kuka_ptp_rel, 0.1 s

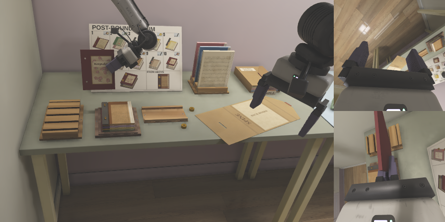R joints -1 63 -85 109 -34 -88 -20, 162 -442 191, 57 -57 -59, -79 -59 -19, 3. L joints 39 39 -52 110 55 -92 -139, 473 183 389, 9 -14 -99, -24 -96 12, 94. Torso joints 759. Base. Camera 1021 177 693, -77 -33 -54, -45 89 9

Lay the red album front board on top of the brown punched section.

R: PTP_REL {A1 -0.57, A2 -0.56, A3 0.22, A4 -0.65, A5 -2.31, A6 0.84, A7 3.79}
R: GRIP(3.7)
